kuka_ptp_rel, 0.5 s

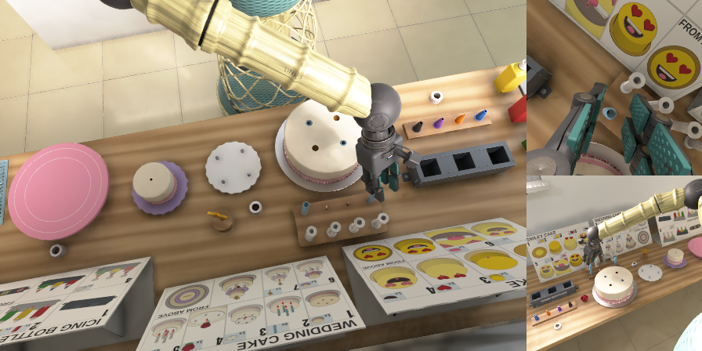R joints 120 15 54 91 -80 -48 51, 871 69 145, 41 14 -90, 34 -94 1, 30. Torso joints 545. Base. Camera 1046 -216 915, -33 3 -94, 25 97 -6

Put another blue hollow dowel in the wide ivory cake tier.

PTP_REL {A1 -1.83, A2 -0.75, A3 -0.36, A4 -1.23, A5 -1.30, A6 0.91, A7 0.43}
GRIP(26.6)
